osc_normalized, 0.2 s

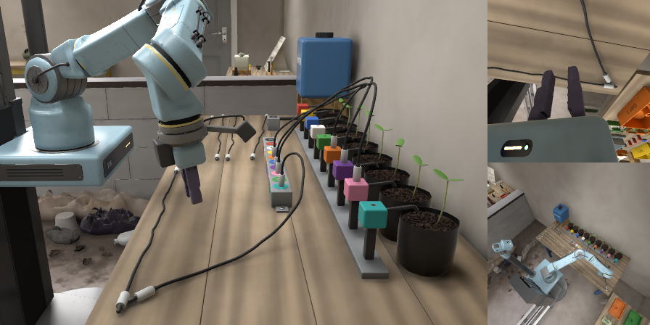R 453 -480 109, 13 5 -99, 37 -93 0, 19. Base. Camera 529 -1087 359, 0 95 -31, 100 0 -1

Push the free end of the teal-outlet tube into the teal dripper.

[-0.117, -0.239, 0.006, -0.125, 0.302, 0.102, 0.46, 0.000, 0.000, 0.000]
